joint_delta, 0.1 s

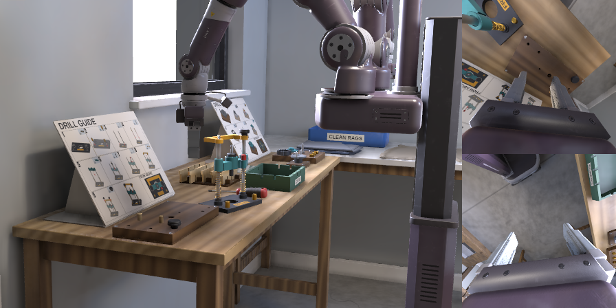R joints 92 -8 38 114 0 35 13, 51 -462 306, 0 0 -100, 96 -27 0, 94. L joints -7 32 31 88 0 29 33, 460 142 184, 0 0 -100, -44 90 0, 50. Torso joints 875. Base. Camera -156 1529 407, 34 -93 -15, -94 -35 2

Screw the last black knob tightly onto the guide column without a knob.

R500500500500499500501500 L543523511488494475718500 B500500500
